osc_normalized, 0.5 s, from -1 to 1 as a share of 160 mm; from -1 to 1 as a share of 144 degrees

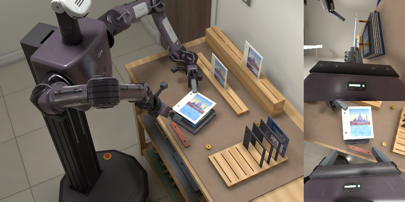R 383 102 153, 25 51 -83, 94 -32 9, 110. L 425 308 94, 45 -89 -4, 0 4 -100, 2. Base. Camera 874 -925 1498, -32 59 -74, 90 42 -6

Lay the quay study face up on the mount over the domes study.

[0.000, 0.000, 0.000, 0.000, 0.000, 0.000, -1.00, -0.009, -0.001, -0.018, 0.000, 0.000, 0.000, 0.99, 0.000, 0.000, 0.000]
